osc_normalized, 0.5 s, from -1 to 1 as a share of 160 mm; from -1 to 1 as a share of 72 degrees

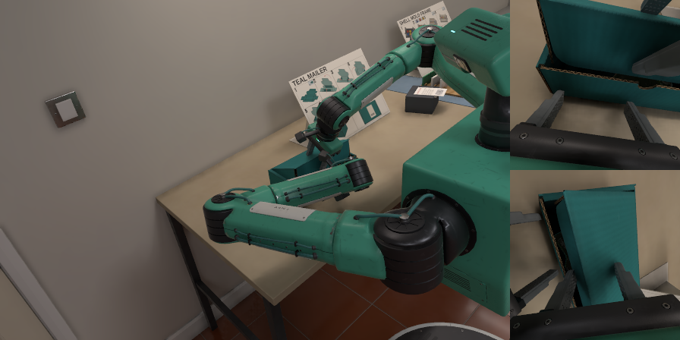R 577 -47 895, 44 -4 -90, 90 -8 44, 57. L 525 -1 814, 74 -7 -66, -10 -99 0, 90. Base. Camera -179 680 1543, 71 -46 -53, -62 -77 -17

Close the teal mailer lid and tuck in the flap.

[-0.059, 0.007, -0.015, 0.036, 0.369, 0.000, -0.35, 0.004, 0.001, -0.004, 0.000, 0.000, 0.000, -0.64, 0.000, 0.000, 0.000]
